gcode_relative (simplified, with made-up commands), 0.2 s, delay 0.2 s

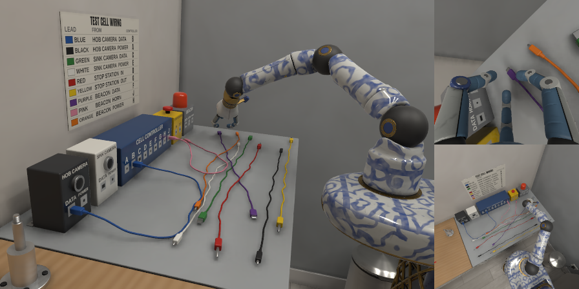R 638 -417 63, 30 -64 -71, -30 64 -70, 40, tips 0 -28 146, 24 14 147, -24 14 146. Base. Camera 317 962 433, 23 -92 -32, -96 -26 7

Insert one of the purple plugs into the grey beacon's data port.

G91 G1 X-0.3 Y-0.6 Z-1.1 A0.1 B0.1 C-0.3 S39.3
